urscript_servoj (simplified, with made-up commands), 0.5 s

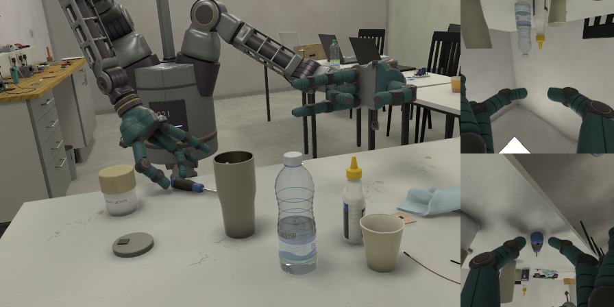R joints -8 55 -2 115 -53 -11 -94, 661 94 42, 27 48 -84, -88 48 -1, 56, tips 0 -44 232, 37 164 206, 0 41 234, -37 164 206. L joints 77 106 116 69 -55 46 -166, 896 616 282, 91 -41 0, 41 91 0, 45, tips 0 38 208, 37 -164 206, 0 -35 211, -37 -161 209. Torso joints 229. Camera 1927 375 511, -95 -7 -31, -5 99 -9
right: servoj([-0.1400, 0.9687, -0.0331, 1.9995, -0.9175, -0.1971, -1.6415])
right: rq_move(185)
right: set_thumb([0.000, -0.044, 0.232])
right: set_index([0.037, 0.164, 0.206])
right: set_middle([0.000, 0.041, 0.234])
right: set_ring([-0.037, 0.164, 0.206])
left: servoj([1.3406, 1.8508, 2.0219, 1.1993, -0.9667, 0.7976, -2.8901])
left: rq_move(198)
left: set_thumb([0.000, 0.038, 0.208])
left: set_index([0.037, -0.164, 0.206])
left: set_middle([0.000, -0.035, 0.211])
left: set_ring([-0.037, -0.161, 0.209])
set_torso([0.229])

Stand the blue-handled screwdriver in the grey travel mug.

right: servoj([-0.1391, 0.9671, -0.0321, 1.9999, -0.9184, -0.1951, -1.6407])
right: set_thumb([0.000, -0.043, 0.231])
right: set_middle([0.000, 0.041, 0.235])
left: servoj([1.3282, 1.8212, 2.0523, 1.1091, -0.9324, 0.8485, -2.9323])
left: set_index([0.037, -0.164, 0.207])
left: set_ring([-0.037, -0.165, 0.206])
